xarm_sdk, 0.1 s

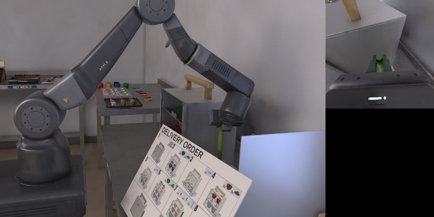R 675 92 992, 28 82 -50, 95 -32 1, 16. Base. Camera 169 -844 1306, 27 93 -24, 96 -27 3
arm.set_servo_cartesian([675.5, 91.8, 992.0, 179.3, -60.0, 72.2])
arm.set_gripper_position(127)
base.move(0.0, 0.0, 0.0)

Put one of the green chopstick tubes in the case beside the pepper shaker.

arm.set_servo_cartesian([675.5, 91.5, 987.2, 179.3, -59.9, 72.2])
arm.set_gripper_position(11)
base.move(0.0, 0.1, 0.0)
